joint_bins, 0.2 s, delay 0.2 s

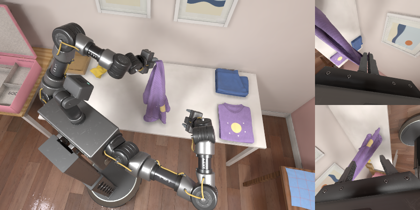R joints 144 80 -115 123 -67 29 30, 436 -369 1364, 35 54 -77, -78 -29 -56, 70. L joints 152 -10 -106 95 -70 6 109, 530 -71 1529, 81 -4 -58, 58 6 81, 5. Torso joints 938. Base. Camera -53 -496 2344, 40 27 -88, 61 -79 4

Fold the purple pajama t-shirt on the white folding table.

128 128 128 128 128 128 128 163 128 128 128 128 128 128 128 0 128 128 128 107
